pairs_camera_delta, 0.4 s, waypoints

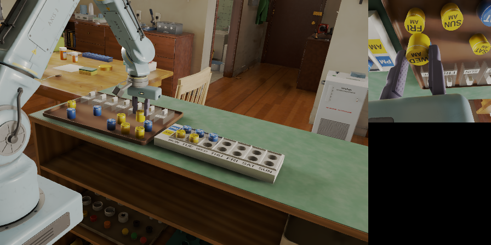R -157 -41 1017, -9 91 40, -95 -20 26, 29. Base. Camera 469, 8 -92 -39

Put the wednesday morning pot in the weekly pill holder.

position x=+135 y=+30 z=-41 rotation rx=-0.5 ry=+5.1 rz=+2.1 grip=-4 | base forward=+0 left=+0 turn_left=+0.0
